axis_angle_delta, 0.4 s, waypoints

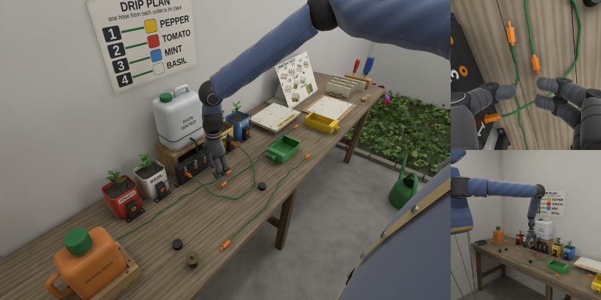R 801 -178 843, 0 0 -100, -99 17 0, 28, tips 0 -26 159, 15 24 160, -15 25 160. Base. Camera 165 292 1566, 61 -51 -61, -65 -76 -2

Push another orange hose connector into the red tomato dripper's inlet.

position: -2.4 -3.1 -5.7; rotation: 0.00 0.00 1.00 16.8; gripper: 2.8; thumb: 0.0 0.0 0.0; index: 0.0 0.0 0.0; middle: 0.0 0.0 0.1
